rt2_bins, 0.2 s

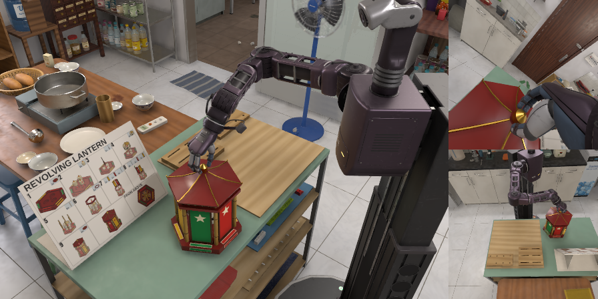R 498 -46 272, 1 0 -100, 72 70 0, 27, tips 12 19 105, 20 58 105, 5 59 106, -9 36 48, -18 32 46. Base. Camera 405 853 1049, 3 -78 -62, -100 -3 0

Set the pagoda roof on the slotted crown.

0 127 128 146 128 128 128 38 128 114 128 128 142 128 128 142 127 128 126 131 128 128 129 128 128 128
